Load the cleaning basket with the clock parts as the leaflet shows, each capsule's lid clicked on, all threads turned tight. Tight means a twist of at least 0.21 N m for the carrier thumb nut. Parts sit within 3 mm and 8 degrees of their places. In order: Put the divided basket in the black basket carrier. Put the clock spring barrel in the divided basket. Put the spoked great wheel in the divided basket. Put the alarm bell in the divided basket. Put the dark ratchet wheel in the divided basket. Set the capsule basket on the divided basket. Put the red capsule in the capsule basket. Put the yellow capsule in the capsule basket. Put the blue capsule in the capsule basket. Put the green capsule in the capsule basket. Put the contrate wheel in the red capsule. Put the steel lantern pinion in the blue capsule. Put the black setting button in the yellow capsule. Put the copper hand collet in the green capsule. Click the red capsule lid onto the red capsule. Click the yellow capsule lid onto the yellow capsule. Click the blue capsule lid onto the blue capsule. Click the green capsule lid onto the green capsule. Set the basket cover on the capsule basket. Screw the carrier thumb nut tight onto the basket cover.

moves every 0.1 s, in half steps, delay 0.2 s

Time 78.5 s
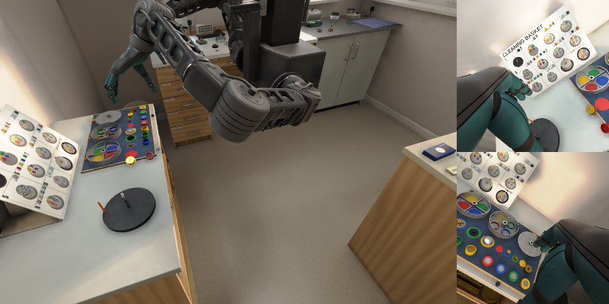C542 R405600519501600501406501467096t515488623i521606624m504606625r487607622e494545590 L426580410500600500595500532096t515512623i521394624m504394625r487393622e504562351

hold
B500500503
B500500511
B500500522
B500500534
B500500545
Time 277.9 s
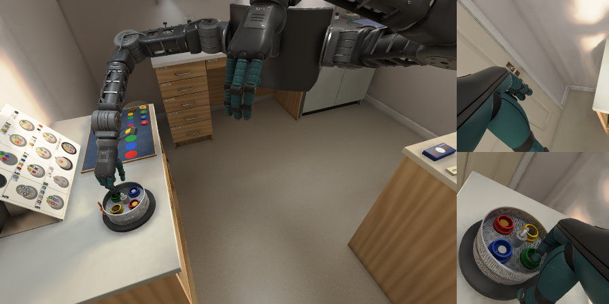C542 R400652379500600499496499400029t515517624i515577625m506544574r490541566e400570488 L506550345500600500542500591096t515512623i521394624m504394625r487393622e603533360

R501502496
R501502496
R501502496
R501502496i501501501
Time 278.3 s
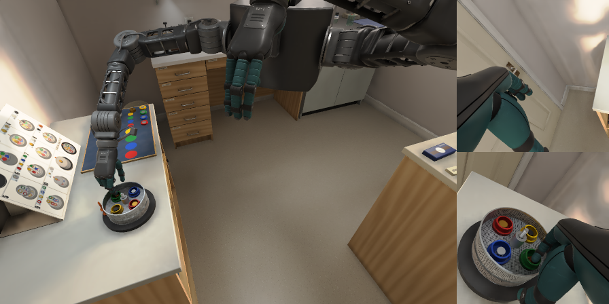C542 R400652378500600499496499400028t515517624i515577625m506544574r490541566e400570487 L506550345500600500542500591096t515512623i521394624m504394625r487393622e603533360

hold
hold
hold
hold
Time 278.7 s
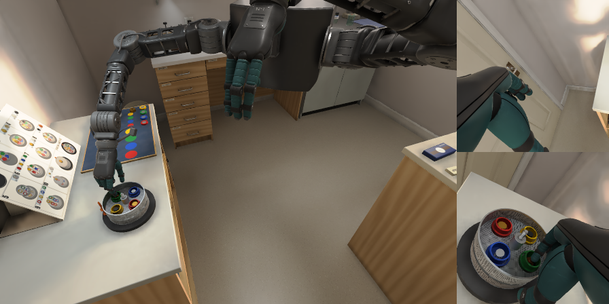C542 R400652377500600499496499400029t515517624i515577626m506544574r490541566e400570486 L506550344500600500542500591096t515512623i521394624m504394625r487393622e603533360

R500494502
R499482502
R498474500
R498474500
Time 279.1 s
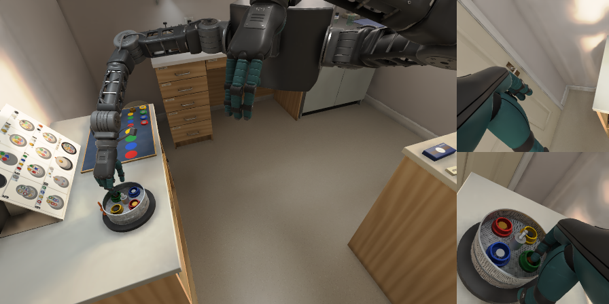C542 R400651378500600499496499400029t515517624i516578626m506544574r490541566e400570486 L506550345500600500542500591096t515512623i521394624m504394625r487393622e603533360

R498484499500498500500
hold
R500500500
hold
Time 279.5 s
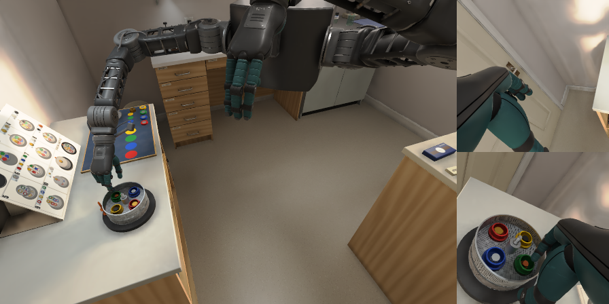C542 R399647378500600499497499400029t515517624i516578626m506544574r490541566e400569488 L506550345500600500542500591096t515512623i521394624m504394625r487393622e603533360

R499498504t500501500i499498499
R496488517500502500500t500504500i500495499m500500499r500500499
R495480536500504500500t500500501i500499500m500500501r500499500
R492486566500506500500t500500501m500500501
R488500592500510500500t500499500r500500501
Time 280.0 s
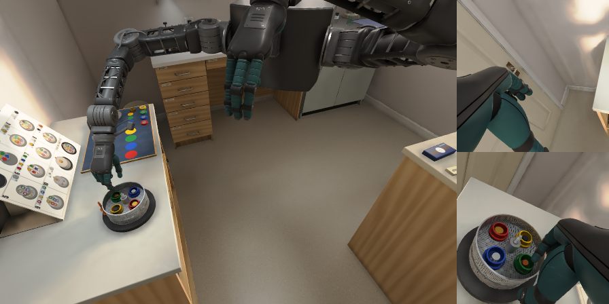C542 R399646379500600499496499400027t515518624i515575625m506544574r490541566e400568489 L506550344500600500542500591096t515512623i521394624m504394625r487393622e603533360

R487508604500512500500
R487510606500512500500
R485510607502514500500
R485510607502514500500
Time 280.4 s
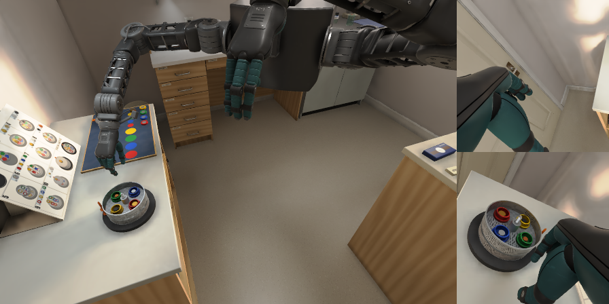C542 R396644396499600499490499401027t515518625i515576626m506543575r490540566e402567506 L506550345500600500542500591096t515512623i521394624m504394625r487393622e603533360

R485510607500514500500
R485510607500516500500
R485510607502516500500e550484578 Le500500498
R485510605502516500500e553486573
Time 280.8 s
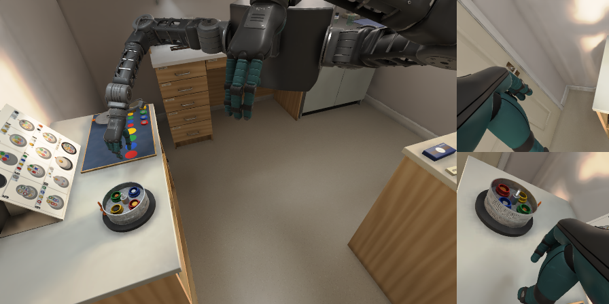C542 R393646419499600499479499402027t515518624i515576626m506543575r490540567e410563526 L506550345500600500542500591096t515512623i521394624m504394625r487393622e603533360

R485510605500516498500
R485512607500516500500
R486510609500516500500
R485508607500516500500e562476550
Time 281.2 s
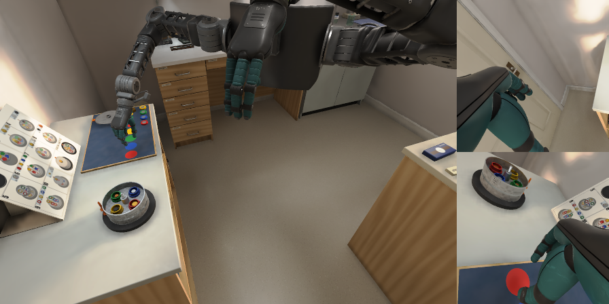C542 R390648441499600499468499405027t515518624i515576626m506543575r490540567e421559542 L506549345500600500542500591096t515512623i521394624m504394625r487393622e603532360

R485508607500516500500e560476543
R485510607502514500500e554474534
R484510607502514500500e556478533
R485510605500514500500e563498536
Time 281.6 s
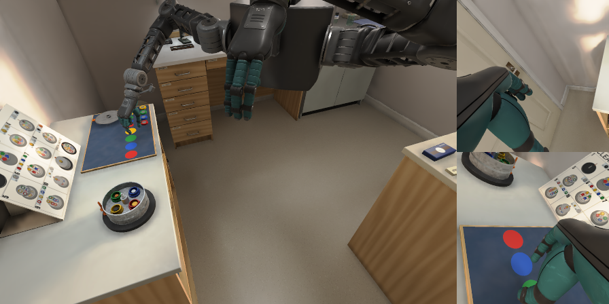C542 R387650464499600499457499410027t515518624i515576626m506543575r490540567e434554553 L506550345500600500542500591096t515512623i521394624m504394625r487393622e603533360

R485510598500512500500
R487514590500510500500
R492520566500506500500
R495524545
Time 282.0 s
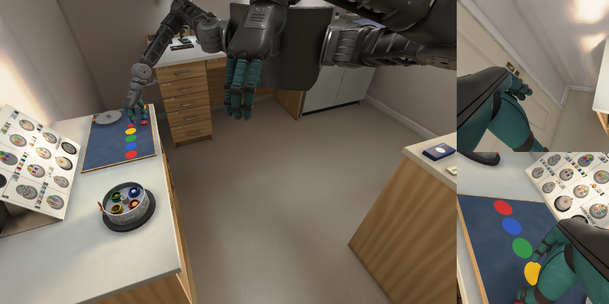C542 R383652486499600500448499415027t515518624i515576626m506543575r490540567e447553560 L506550345500600500542500591096t515512623i521394624m504394625r487393622e603533360

R497518521
hold
hold
hold
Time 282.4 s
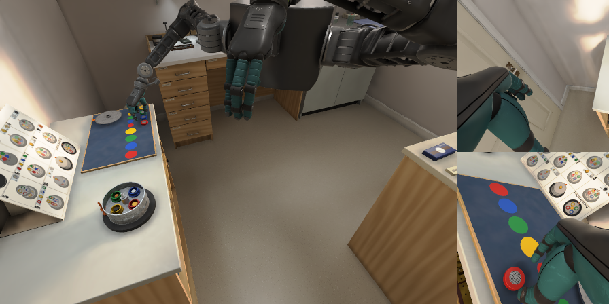C542 R382656497499600499446499416027t515518624i515576626m506543575r490540567e453559564 L506550345500600500542500591096t515512623i521394624m504394625r487393622e603533360

R505516497e484486494
R511534493500502500500e470486487
R509538494e472496488
R505532497
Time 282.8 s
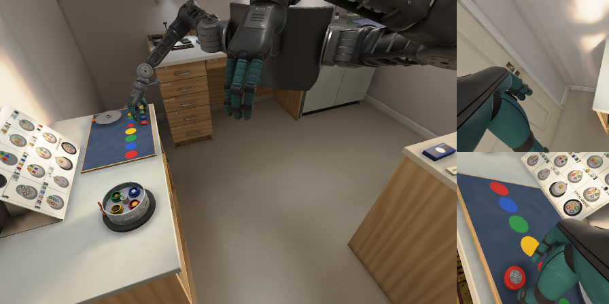C542 R382657497499600500446499416027t515518624i515576626m506543575r490540567e452558563 L506550345500600500542500591096t515512623i521394624m504394625r487393622e603533360

R501518498
hold
hold
Rt500502500
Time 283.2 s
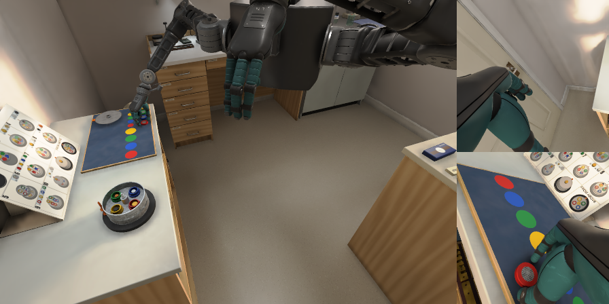C542 R383663496499600500445499416028t515517624i515576626m506543575r490540567e448557561 L506550345500600500542500591096t515512623i521394624m504394625r487393622e603533360

Rt500506500i500495500
R502504500
R502500500t500505500i500494500
Rt500505500i500494500
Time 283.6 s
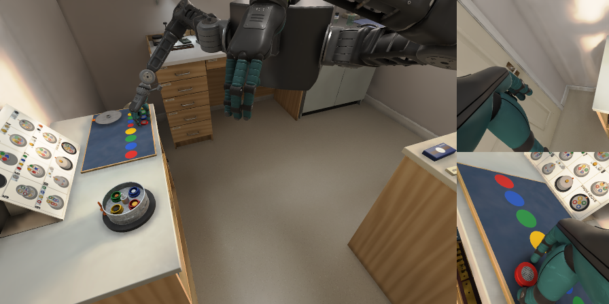C542 R383663496499600500445500416027t515517624i515575626m506543575r490540567e447557561 L506550345500600500542500591096t515512623i521394624m504394625r487393622e603533360

Rt500505500i500494500
Rt500505500i500494500
R500498498t500506500i500494500
R500478498t500504499i500496499m500500499r500500499
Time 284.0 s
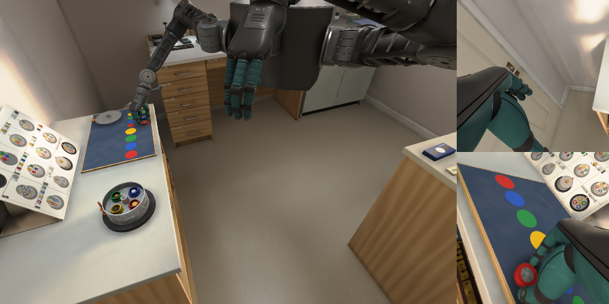C542 R384663496499600500445500416022t515519625i515568626m506543575r490540567e448557561 L506550345500600500542500591096t515512623i521394624m504394625r487393622e603533360

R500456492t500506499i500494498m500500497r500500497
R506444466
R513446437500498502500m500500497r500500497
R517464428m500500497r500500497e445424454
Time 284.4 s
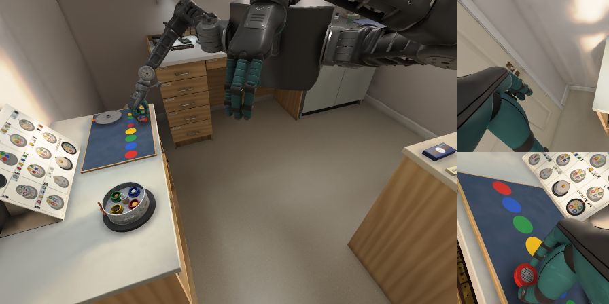C542 R384657494499600500445499417020t515520625i515566626m506544573r490540565e449554562 L506550345500600500542500591096t515512623i521394624m504394625r487393622e603533360

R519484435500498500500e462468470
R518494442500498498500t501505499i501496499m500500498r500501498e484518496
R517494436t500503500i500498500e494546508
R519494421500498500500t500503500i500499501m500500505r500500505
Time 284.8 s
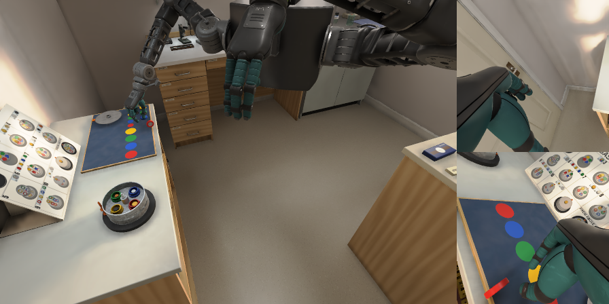C542 R387650481498600500446499416012t515525624i515562624m506544569r490540561e440541554 L506550345500600500542500591096t515512623i521394624m504394625r487393622e603533360

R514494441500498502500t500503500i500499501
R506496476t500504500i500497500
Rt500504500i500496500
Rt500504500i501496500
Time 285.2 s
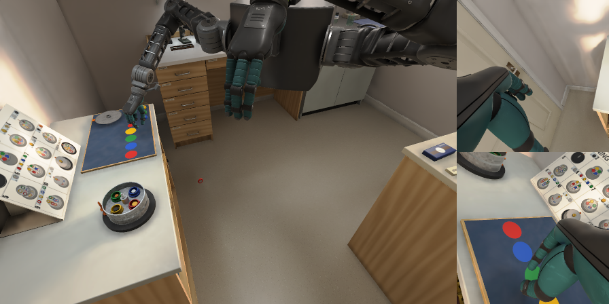C542 R391649468498600500447499415008t515528624i516560625m506543574r490540565e439551556 L506550344500600500542500591096t515512623i521394624m504394625r487393622e603533360

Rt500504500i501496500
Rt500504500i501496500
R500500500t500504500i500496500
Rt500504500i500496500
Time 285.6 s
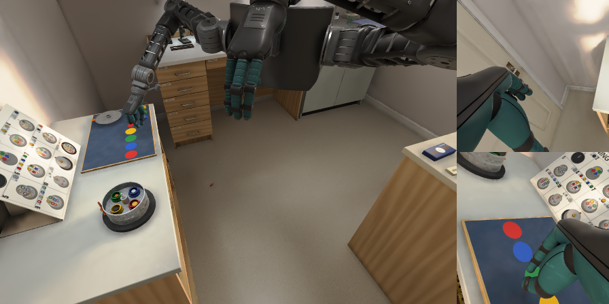C542 R391649468498600500447499415001t515534624i517555625m506544574r490541566e439552556 L506550345500600500542500591096t515512623i521394624m504394625r487393622e603533360

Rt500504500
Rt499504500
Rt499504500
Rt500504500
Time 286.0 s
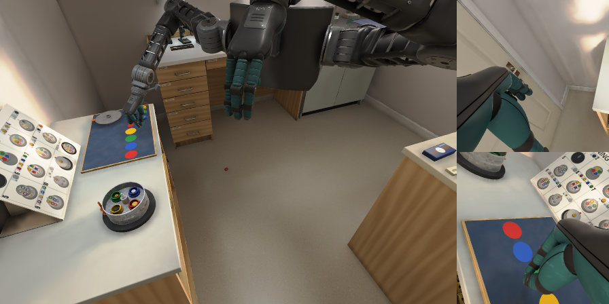C542 R391649468498600500447499415000t515538624i517552626m506544574r490541566e439552556 L506550345500600500542500591096t515512623i521394624m504394625r487393622e603533360

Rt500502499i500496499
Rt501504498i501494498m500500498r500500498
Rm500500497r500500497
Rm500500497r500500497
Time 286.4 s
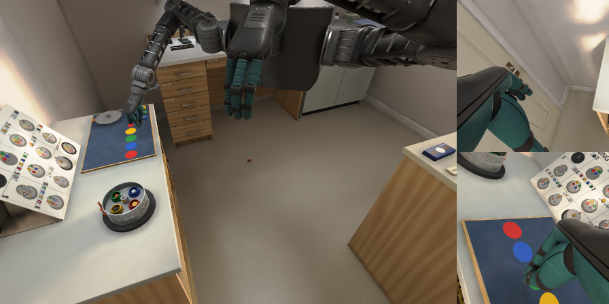C542 R391649468498600500447499415000t515540624i517552626m506544574r490541566e439552556 L506550345500600500542500591096t515512623i521394624m504394625r487393622e603533360

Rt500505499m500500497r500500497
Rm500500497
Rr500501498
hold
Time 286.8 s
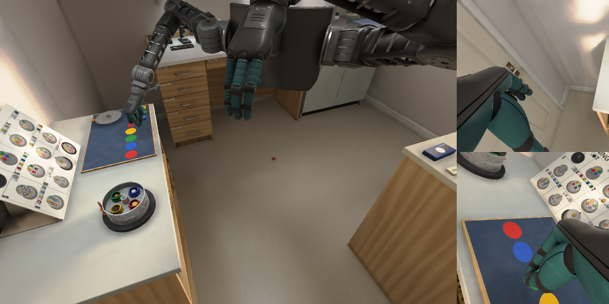C542 R391649468498600500447499415000t515539624i517551625m506544570r490541562e439552556 L506550345500600500542500591096t515512623i521394624m504394625r487393622e603533360

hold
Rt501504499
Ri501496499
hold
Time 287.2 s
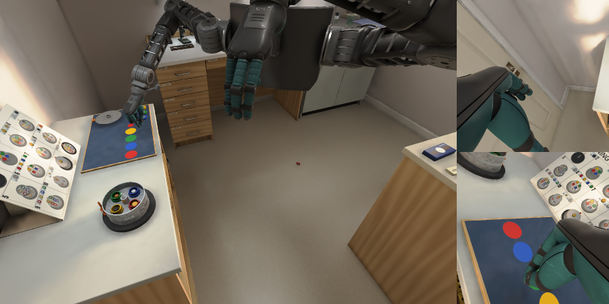C542 R391649468498600500447499415000t515540624i517551625m506544568r490542560e439552556 L506550345500600500542500591096t515512623i521394624m504394625r487393622e603533360

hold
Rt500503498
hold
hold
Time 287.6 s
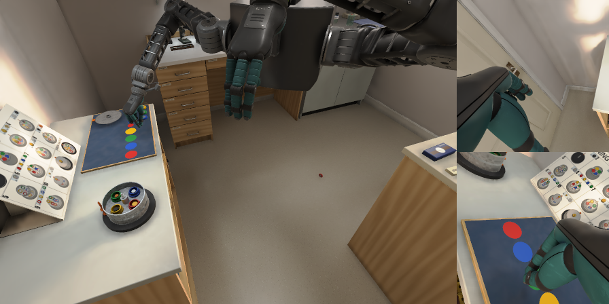C542 R391649468498600500447499415000t515540624i517551626m506544568r490542560e439552556 L506550345500600500542500591096t515512623i521394624m504394625r487393622e603533360

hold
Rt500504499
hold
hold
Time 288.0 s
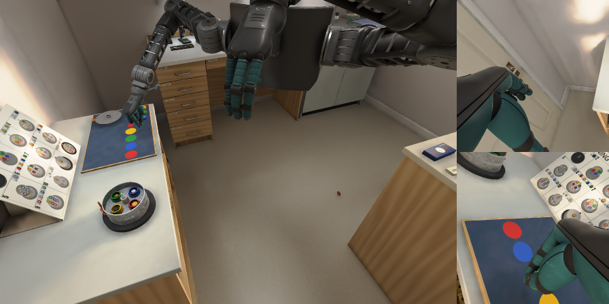C542 R391649468498600500447499415000t515539624i517550625m506544568r490542560e439552556 L506550345500600500542500591096t515512623i521394624m504394625r487393622e603533360

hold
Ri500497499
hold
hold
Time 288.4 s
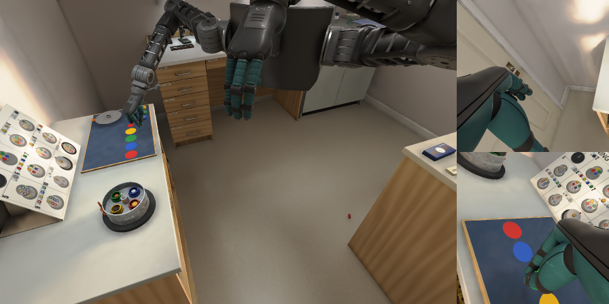C542 R391649468498600500447499415000t515539624i517550625m506544568r490542560e439552556 L506550345500600500542500591096t515512623i521394624m504394625r487393622e603533360

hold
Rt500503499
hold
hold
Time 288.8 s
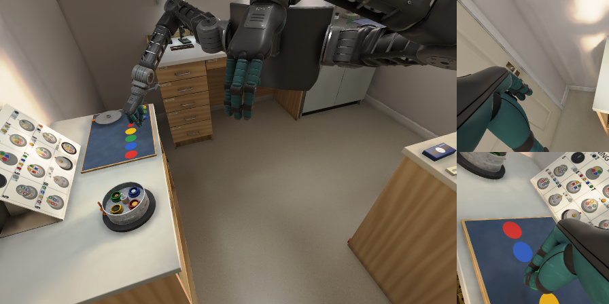C542 R391649468498600500447499415000t515539624i517550625m506544568r490542560e439552556 L506550345500600500542500591096t515512623i521394624m504394625r487393622e603533360

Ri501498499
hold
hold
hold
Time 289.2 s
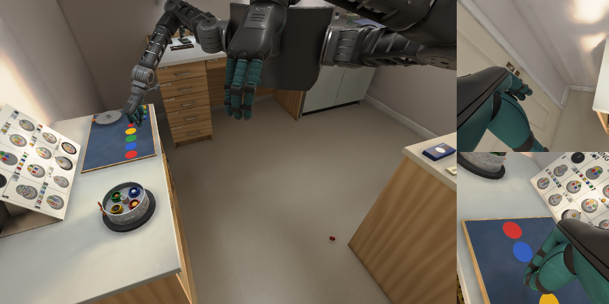C542 R391649468498600500447499415000t515538624i517549625m506544568r490542560e439552556 L506550345500600500542500591096t515512623i521394624m504394625r487393622e603533360

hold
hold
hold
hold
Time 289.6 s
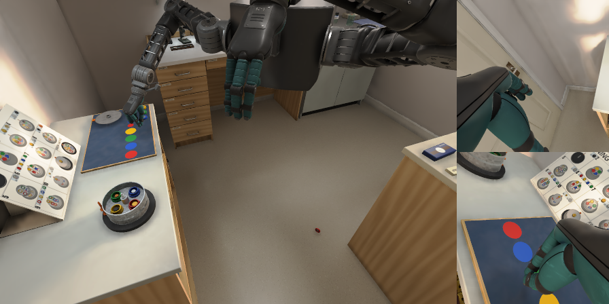C542 R391649468498600500447499415000t515538624i518549625m506544568r490542560e439552556 L506550345500600500542500591096t515512623i521394624m504394625r487393622e603533360

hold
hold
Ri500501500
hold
